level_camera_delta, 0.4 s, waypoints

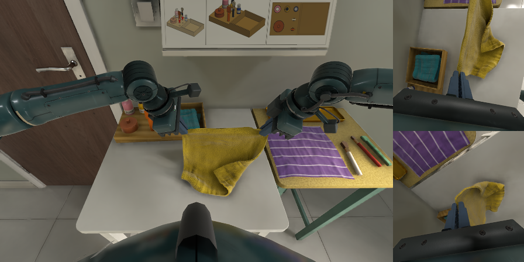R 196 367 360, -24 92 31, -31 23 -92, 4. L -39 369 367, 33 90 28, -2 30 -95, 3. Base. Head 0 46. Camera 539, 0 72 70, 100 0 0

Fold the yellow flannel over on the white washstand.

R483466517517471495496 L479467507510497501502 B500500500 E500500
